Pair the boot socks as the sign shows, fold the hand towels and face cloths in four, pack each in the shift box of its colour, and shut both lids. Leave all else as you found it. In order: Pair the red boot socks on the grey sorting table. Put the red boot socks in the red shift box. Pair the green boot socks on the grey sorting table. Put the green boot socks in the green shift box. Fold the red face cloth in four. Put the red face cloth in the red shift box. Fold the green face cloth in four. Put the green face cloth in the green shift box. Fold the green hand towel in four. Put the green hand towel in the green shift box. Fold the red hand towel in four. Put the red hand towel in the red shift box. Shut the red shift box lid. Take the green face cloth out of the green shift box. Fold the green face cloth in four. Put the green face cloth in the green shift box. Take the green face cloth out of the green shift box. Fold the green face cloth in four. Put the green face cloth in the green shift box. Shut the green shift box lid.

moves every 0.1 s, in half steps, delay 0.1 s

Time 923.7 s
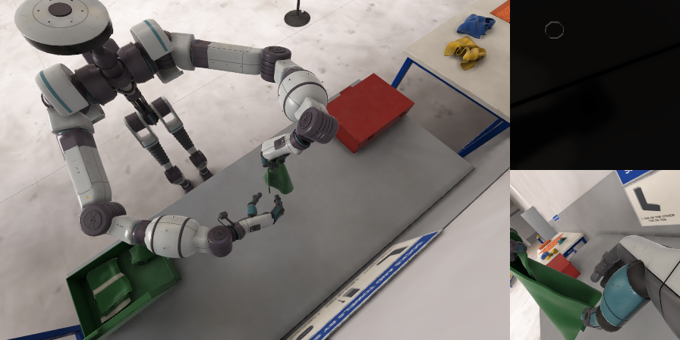C565 R494729330522541589597500476049t522523653i530593655m506593654e344708306 L502695351503600500599496511000t519453654i530437655m506439654e505674450

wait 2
R501504506t500503500i500497500m500497500
R502506514t500504500i500495500m500495500
R503508523502498500500t500504500i500495500
R503510527t500504500i500495500m500495500
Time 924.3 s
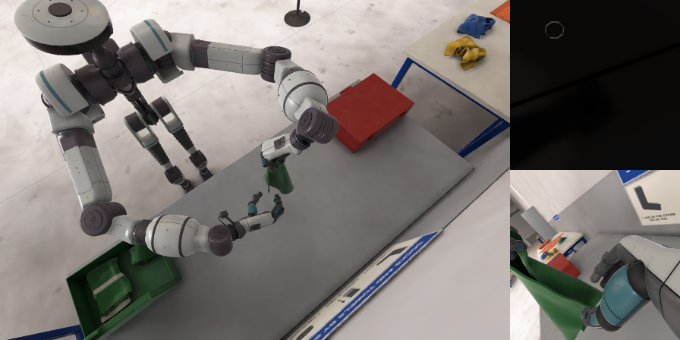C565 R494730332522541589597500476043t522526653i530590655m506590654e344709306 L502695351503600500599497511000t519453654i530437655m506439654e505674450

R502512529500500500500t500503500m500496500
R504512529t500503500
R505512527i500498500m500499500
R502512529t500509498i500493498m500497499
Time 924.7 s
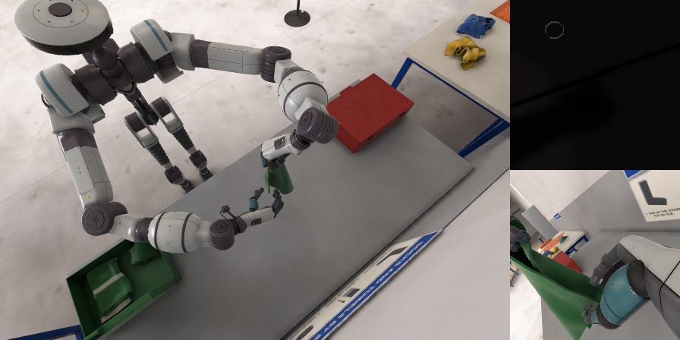C565 R495732338521540589597500477036t522529653i530586655m506585654e344711307 L503695351503600500599497511000t519453654i530437655m506439654e505674450

R503510527t499501500i500499500m500500501
R503508523t500503500i500498500m500499500
R502506516t500497501i500504501m500501500
R501504510e502496498
